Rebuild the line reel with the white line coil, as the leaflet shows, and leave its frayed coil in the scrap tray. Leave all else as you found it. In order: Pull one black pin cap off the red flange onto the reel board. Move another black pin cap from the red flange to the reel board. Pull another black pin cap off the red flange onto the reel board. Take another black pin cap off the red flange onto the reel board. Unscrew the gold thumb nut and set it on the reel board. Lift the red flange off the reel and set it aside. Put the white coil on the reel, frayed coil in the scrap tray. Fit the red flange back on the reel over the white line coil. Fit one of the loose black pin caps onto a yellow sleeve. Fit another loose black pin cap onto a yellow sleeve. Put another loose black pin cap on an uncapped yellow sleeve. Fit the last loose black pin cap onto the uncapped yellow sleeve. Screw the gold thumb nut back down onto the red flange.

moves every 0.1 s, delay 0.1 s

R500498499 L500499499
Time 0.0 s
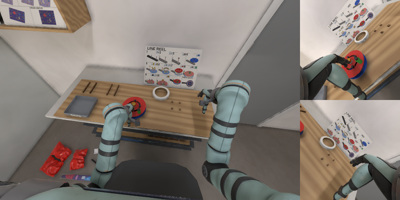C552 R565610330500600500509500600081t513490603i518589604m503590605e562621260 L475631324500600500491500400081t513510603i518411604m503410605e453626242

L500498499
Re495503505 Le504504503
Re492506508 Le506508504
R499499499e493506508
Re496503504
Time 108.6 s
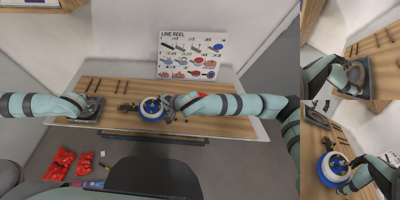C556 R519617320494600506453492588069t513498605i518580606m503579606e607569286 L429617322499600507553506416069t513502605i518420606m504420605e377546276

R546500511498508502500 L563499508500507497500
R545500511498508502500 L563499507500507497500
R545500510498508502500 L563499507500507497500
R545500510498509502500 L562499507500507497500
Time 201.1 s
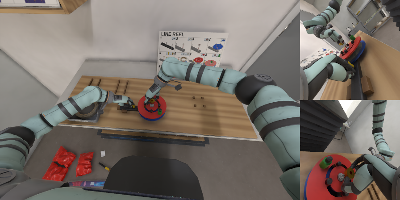C556 R503623330499600500414500450012t514521591i515555592m505537553e578564302 L470638333529595506406530483000t512457602i519454605m504460603e390592273

R500505501
R500504501
R500503500
R500503500
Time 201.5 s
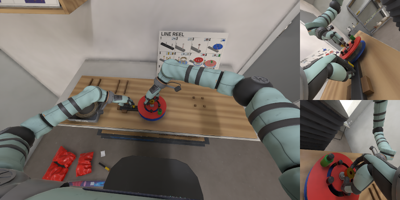C556 R502625330499600500414499450012t514521591i515555592m505537553e577566301 L470638333529595506406530483000t512457602i519454605m504460603e390592273

R500502501
hold
hold
hold
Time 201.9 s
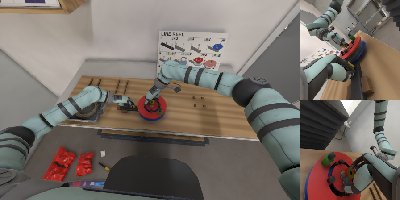C556 R502626330499600501414499450012t514521591i515555592m505537553e577567301 L470638333529595506406530483000t512457602i519454605m504460603e390592273

hold
R500502500
R500504500500504500500
R500503501500522500500
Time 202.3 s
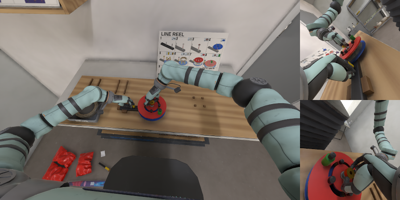C556 R502627330499600501413499450012t514521591i515555592m505537553e577567301 L470638333529595506406530483000t512457602i519454605m504460603e390592273

R501501502500540499500e529487495
R501500501500545499500
R501500501501544500500
R500499501500531502500
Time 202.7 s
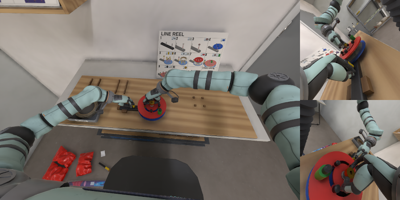C556 R503627331501600501400501506012t514522590i515555592m505537553e586561300 L470638333529595506406530483000t512457602i519454605m504460603e390592274

R500499500500513502500
hold
hold
R499500501t502506498i501491497m500501499
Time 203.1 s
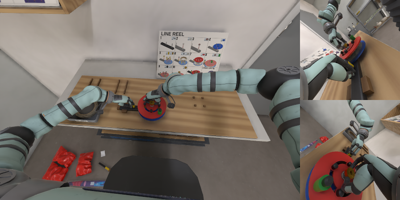C556 R503627330499600502403499526012t513522591i515555592m505537553e588556300 L470637333529595506406530483000t512457602i519454605m504460603e390592273

R499500501499499500500t501503499i500495499
R500500501499498500500t499500500i500500501m500499500
Rt499499500i500501500m500499501
R499500501500497499500t499498499i500501499
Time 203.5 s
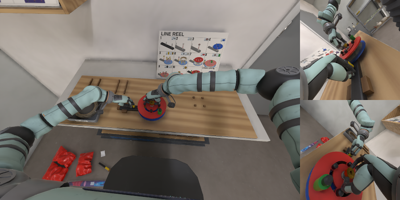C556 R503627330499600501403499524014t514521591i515557593m505537553e588556300 L470638333529595506406530483000t512457602i519454605m504460603e390592273

R500500501500483499500t500497499i500502499
R500500501499468499500t500497500i500503500
R499499500498461500500i500503500
R498499500499459500500t500499500
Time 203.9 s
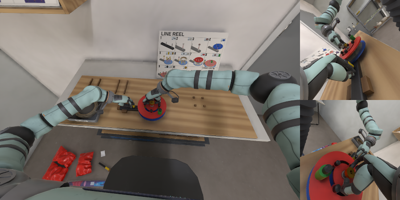C556 R503627330501600500400501491018t513518590i515560592m505537553e586560300 L470637333529595506406530483000t512457602i519454605m504460603e390592273

R498499500500459500500t500501500m500500502
R500499500500462500500t500501500i499500500m500500505
R503500497500476500500m500500505
R506500495m500500505
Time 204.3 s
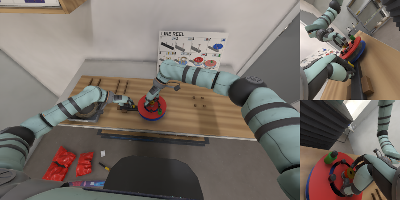C556 R503627330499600500422499438018t513518591i515561592m505537557e574567302 L470637332529595506406530483000t512457602i519454605m504460603e390592273

R512500500500499499500m500500504
R515500506m500500503
R504500506m500500502
R493499504i500497499
